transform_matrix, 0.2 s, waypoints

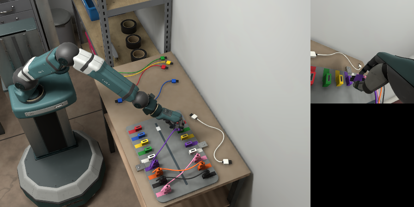R 514 585 116, 21 24 -95, 58 75 31, 11, tips 16 28 124, 15 63 125, 6 45 62. Base. Camera 1371 123 1434, -60 24 -76, 38 92 0
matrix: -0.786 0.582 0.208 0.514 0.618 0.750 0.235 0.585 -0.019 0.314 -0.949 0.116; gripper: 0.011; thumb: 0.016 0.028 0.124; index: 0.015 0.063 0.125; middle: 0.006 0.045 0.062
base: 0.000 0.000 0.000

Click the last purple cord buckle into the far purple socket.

matrix: -0.834 0.481 0.269 0.521 0.533 0.829 0.171 0.593 -0.141 0.286 -0.948 0.116; gripper: 0.000; thumb: 0.016 0.043 0.120; index: 0.018 0.048 0.120
